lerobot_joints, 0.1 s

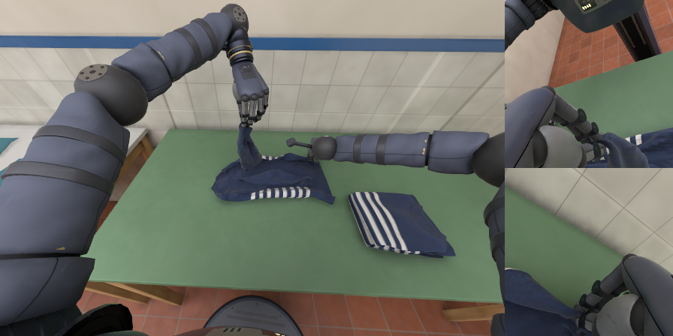R joints 100 29 -122 90 -139 56 -81, 685 -171 45, 23 -5 -97, 95 -20 24, 0, tips 15 40 125, 22 51 126, 6 49 126, -13 47 122, -28 49 109. L joints 107 12 -92 46 137 -115 -103, 545 79 278, 0 0 -100, 86 50 0, 0, tips 19 -40 125, 23 -53 126, 8 -50 126, -13 -47 121, -27 -49 109. Torso joints 609. Head 7 46. Camera 131 10 521, 69 8 -72, 12 -99 0
{"right_j1.pos": 99.7, "right_j2.pos": 29.3, "right_j3.pos": -122.3, "right_j4.pos": 89.5, "right_j5.pos": -139.3, "right_j6.pos": 56.4, "right_j7.pos": -80.6, "right_grip.pos": 0, "right_thumb_x.pos": 15.3, "right_thumb_y.pos": 39.6, "right_thumb_z.pos": 125.2, "right_index_x.pos": 22.2, "right_index_y.pos": 50.6, "right_index_z.pos": 125.7, "right_middle_x.pos": 5.6, "right_middle_y.pos": 48.7, "right_middle_z.pos": 126.3, "right_ring_x.pos": -12.9, "right_ring_y.pos": 46.8, "right_ring_z.pos": 121.7, "right_little_x.pos": -28.1, "right_little_y.pos": 49.1, "right_little_z.pos": 109.0, "left_j1.pos": 106.7, "left_j2.pos": 12.0, "left_j3.pos": -91.6, "left_j4.pos": 46.0, "left_j5.pos": 137.3, "left_j6.pos": -115.0, "left_j7.pos": -102.6, "left_grip.pos": 0, "left_thumb_x.pos": 18.6, "left_thumb_y.pos": -40.1, "left_thumb_z.pos": 125.4, "left_index_x.pos": 23.4, "left_index_y.pos": -53.1, "left_index_z.pos": 126.3, "left_middle_x.pos": 8.3, "left_middle_y.pos": -49.9, "left_middle_z.pos": 126.5, "left_ring_x.pos": -12.8, "left_ring_y.pos": -47.5, "left_ring_z.pos": 121.1, "left_little_x.pos": -27.1, "left_little_y.pos": -48.6, "left_little_z.pos": 109.1, "t1.pos": 608.5, "pan.pos": 7.0, "tilt.pos": 45.7}

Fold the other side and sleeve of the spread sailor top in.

{"right_j1.pos": 99.7, "right_j2.pos": 29.3, "right_j3.pos": -122.3, "right_j4.pos": 89.5, "right_j5.pos": -139.3, "right_j6.pos": 56.4, "right_j7.pos": -80.6, "right_grip.pos": 1, "right_thumb_x.pos": 18.9, "right_thumb_y.pos": 74.7, "right_thumb_z.pos": 106.8, "right_index_x.pos": 18.7, "right_index_y.pos": 30.7, "right_index_z.pos": 116.8, "right_middle_x.pos": 4.8, "right_middle_y.pos": 37.9, "right_middle_z.pos": 119.8, "right_ring_x.pos": -12.9, "right_ring_y.pos": 47.5, "right_ring_z.pos": 121.7, "right_little_x.pos": -28.0, "right_little_y.pos": 49.8, "right_little_z.pos": 109.0, "left_j1.pos": 106.6, "left_j2.pos": 12.1, "left_j3.pos": -91.5, "left_j4.pos": 46.0, "left_j5.pos": 137.3, "left_j6.pos": -115.0, "left_j7.pos": -102.5, "left_grip.pos": 0, "left_thumb_x.pos": 19.2, "left_thumb_y.pos": -76.1, "left_thumb_z.pos": 106.7, "left_index_x.pos": 19.2, "left_index_y.pos": -34.0, "left_index_z.pos": 117.4, "left_middle_x.pos": 4.6, "left_middle_y.pos": -37.9, "left_middle_z.pos": 120.0, "left_ring_x.pos": -12.8, "left_ring_y.pos": -47.4, "left_ring_z.pos": 121.1, "left_little_x.pos": -27.5, "left_little_y.pos": -49.3, "left_little_z.pos": 109.1, "t1.pos": 608.5, "pan.pos": 7.0, "tilt.pos": 45.7}
